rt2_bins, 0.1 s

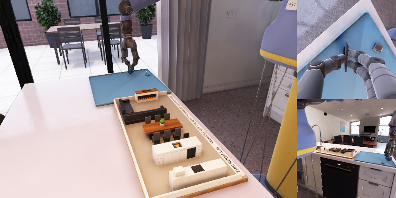R 709 -706 74, -4 2 -100, -74 67 4, 0, tips 0 -12 176, 15 10 178, -15 10 178. Base. Camera 992 678 515, -25 -86 -45, -96 29 -3

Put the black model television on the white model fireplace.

0 128 133 143 127 128 121 254 128 128 128 128 128 128 128 128 128 128 128 128
